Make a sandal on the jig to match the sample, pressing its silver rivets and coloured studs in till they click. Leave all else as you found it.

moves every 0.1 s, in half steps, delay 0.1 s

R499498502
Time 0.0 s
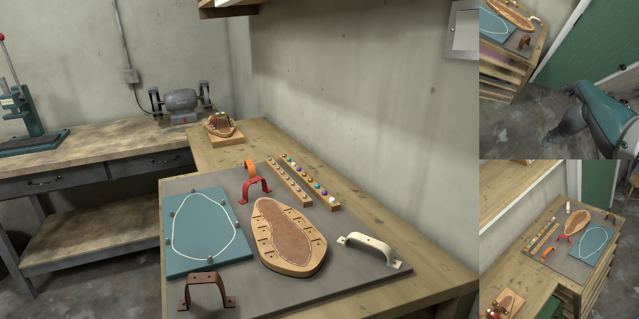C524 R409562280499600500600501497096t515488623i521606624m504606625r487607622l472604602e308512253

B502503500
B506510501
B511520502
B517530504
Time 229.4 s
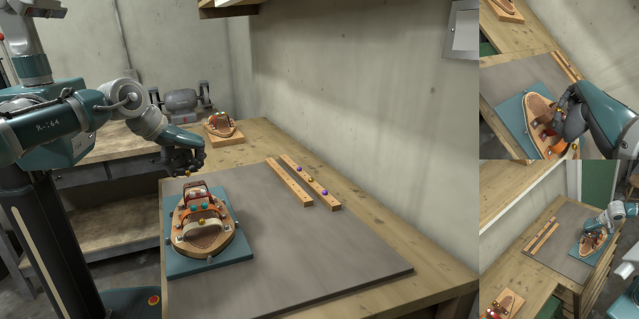C524 R464571397500600500581500559003t518533607i518557608m507546563r490543556l478542551e391527321

Rt500501499m500499502r500499502l501499502
Rm500499503
Rm500499503r500499502l501499502
Rr500499502
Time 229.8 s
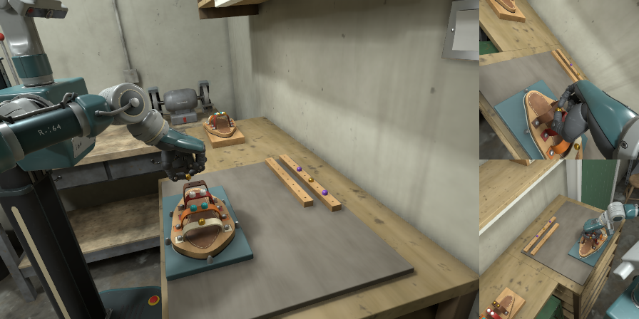C524 R464573397500600500581500559003t518533607i519558608m507544565r490542558l479541553e390527321

R498502503
R498506503
R498510503
R497510501
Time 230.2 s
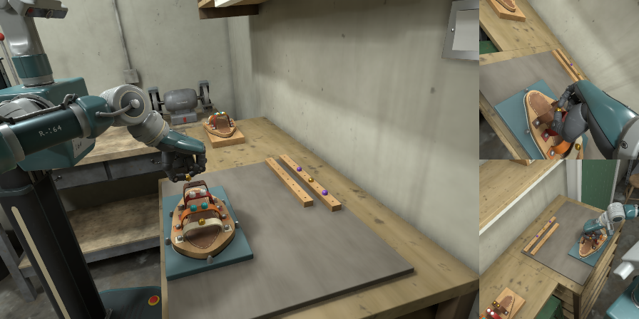C524 R464574397500600499581500559002t518533607i519558608m507544567r490541560l479540554e391528321

R497508501
R498508503
R498506503
hold
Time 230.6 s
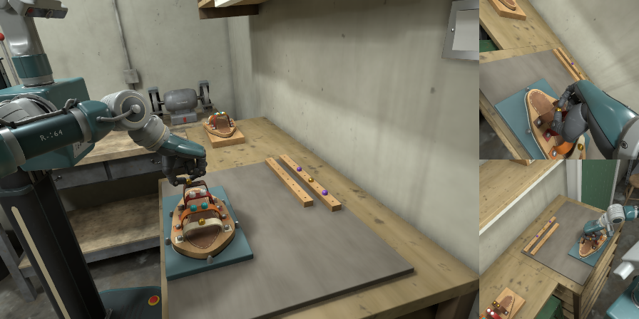C524 R463576397500600500581500559002t518533607i519558608m507544567r490541560l479540554e390528321

hold
hold
R499500502i500498499
Rt501500500i500499500
Rt500499500i500501500
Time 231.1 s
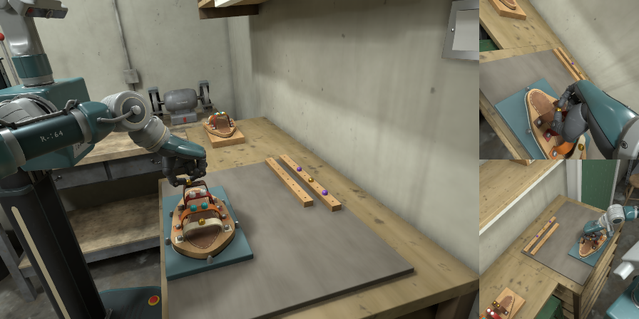C524 R463576397500600500581500559002t518533607i519558608m507544567r490541560l479540554e390528321

R498498503t500498500i500502500
R499492502t500497500i500503500
R499486502t499503500i500497500m500500508r500499506l500499506
R500490500t499505500i500495500
